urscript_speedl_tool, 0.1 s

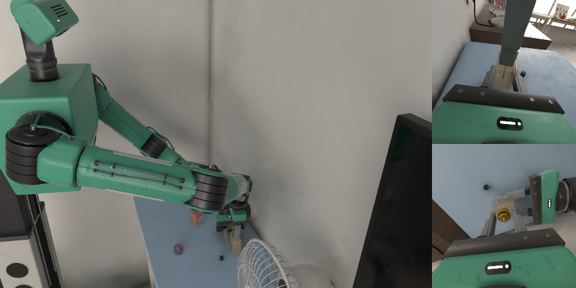R 84 884 1027, -1 100 1, -9 -1 100, 37. L 83 941 1027, 18 27 -95, -98 0 -19, 36. Base. Camera 975, 1 46 89, 100 -1 0

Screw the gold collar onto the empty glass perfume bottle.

speedl(in_tool([0.005, -0.004, -0.006, 0.02, 0.00, -2.01]), a=5) # right
rq_move(169) # right
speedl(in_tool([0.000, 0.000, 0.000, 0.00, 0.00, 0.00]), a=5) # left
rq_move(195) # left
set_base([0.000, 0.000, 0.00])
